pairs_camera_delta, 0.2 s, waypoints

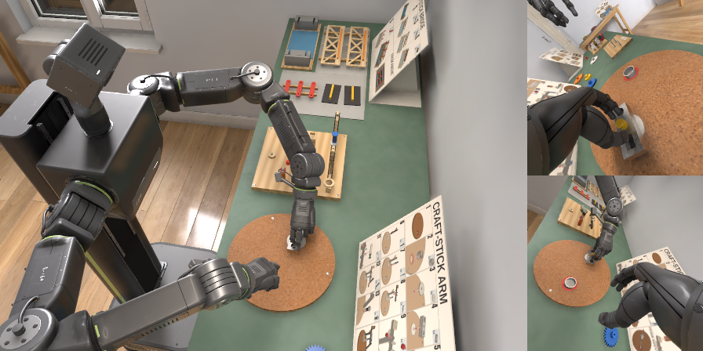R -11 234 869, 5 64 77, 71 -57 42, 47, tips 13 10 104, 20 69 106, 5 69 105, -9 34 55, -18 33 50. L 93 162 1130, 4 67 74, 16 -74 65, 29, tips 12 -19 105, 20 -60 105, 5 -60 105, -9 -34 53, -19 -33 48. Base. Camera 1014, -5 -64 -77

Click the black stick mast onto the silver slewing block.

R: position x=+0 y=+0 z=+0 rotation rx=-0.1 ry=+0.0 rz=+0.0 grip=+1 thumb thumb_x=+0 thumb_y=+0 thumb_z=+0 index index_x=+0 index_y=+0 index_z=+0 ring ring_x=+0 ring_y=+0 ring_z=+0 little little_x=+0 little_y=+0 little_z=+0 | L: position x=+2 y=-22 z=-11 rotation rx=-0.1 ry=-2.2 rz=-0.8 grip=+1 thumb thumb_x=+0 thumb_y=+0 thumb_z=+0 index index_x=+0 index_y=+0 index_z=+0 middle middle_x=+1 middle_y=+0 middle_z=+0 ring ring_x=+0 ring_y=+0 ring_z=+2 little little_x=+1 little_y=+0 little_z=+1 | base forward=+0 left=+0 turn_left=+0.0
